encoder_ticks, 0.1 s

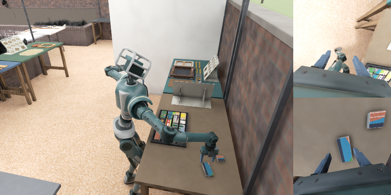R joints 80 75 -94 74 -88 76 100, 436 -544 902, -1 2 -100, 98 -20 -1, 70. L joints 87 122 -77 130 98 -97 -110, 200 478 1046, 1 0 -100, 88 -47 1, 70. Torso joints 426. Base. Camera -211 -1389 1983, 22 84 -50, 97 -26 -1
2960,2902,974,2892,1052,2918,3190,70,3036,3440,1176,3526,3164,947,796,70,426,0,0,2048

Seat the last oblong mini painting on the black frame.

2925,2884,963,2860,1054,2869,3194,70,3036,3440,1177,3525,3165,947,796,70,426,0,0,2048
